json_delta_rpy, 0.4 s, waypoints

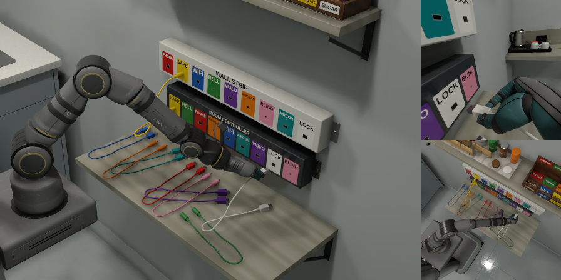R 536 -359 140, 77 -1 -64, -3 -100 -1, 3, tips 14 29 104, 13 52 105, 6 37 53. Base. Camera -531 -1205 1139, 60 58 -55, 71 -70 3

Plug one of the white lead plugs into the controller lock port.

{"arm": {"position": {"x": -0.5, "y": -1.3, "z": -1.1}, "grip": 0.00, "thumb": {"thumb_x": 1.0, "thumb_y": 18.0, "thumb_z": -7.0}, "index": {"index_x": 3.1, "index_y": -18.2, "index_z": -7.1}, "middle": {"middle_x": 0.0, "middle_y": 0.1, "middle_z": 0.0}}, "base": {"forward": 0.2, "left": 0.0, "turn_left": 0.0}}
